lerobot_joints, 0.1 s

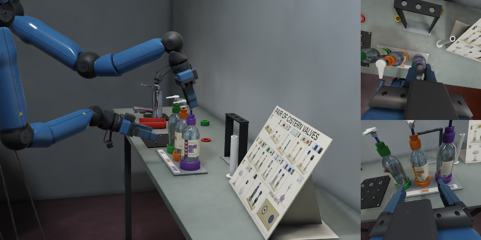R joints -39 2 96 -54 -47 59, 571 17 935, 94 0 -34, 0 -100 1, 85. L joints -29 54 58 -9 -95 26, 698 -85 1067, 33 0 -94, 0 -100 0, 22. Torso joints 706. Base. Camera 237 -1655 1383, 25 94 -23, 97 -25 2
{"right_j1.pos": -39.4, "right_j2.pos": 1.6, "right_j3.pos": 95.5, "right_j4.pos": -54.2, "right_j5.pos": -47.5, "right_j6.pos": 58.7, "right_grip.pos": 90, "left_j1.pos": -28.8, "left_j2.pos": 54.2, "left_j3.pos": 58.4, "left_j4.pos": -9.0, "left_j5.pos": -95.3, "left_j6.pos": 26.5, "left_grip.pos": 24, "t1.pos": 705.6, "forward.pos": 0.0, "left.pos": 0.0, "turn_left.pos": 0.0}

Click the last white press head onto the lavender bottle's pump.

{"right_j1.pos": -39.2, "right_j2.pos": 1.8, "right_j3.pos": 95.2, "right_j4.pos": -54.0, "right_j5.pos": -47.3, "right_j6.pos": 58.5, "right_grip.pos": 90, "left_j1.pos": -28.7, "left_j2.pos": 53.8, "left_j3.pos": 56.2, "left_j4.pos": -8.8, "left_j5.pos": -93.4, "left_j6.pos": 26.7, "left_grip.pos": 14, "t1.pos": 704.9, "forward.pos": -0.2, "left.pos": 0.0, "turn_left.pos": 0.0}
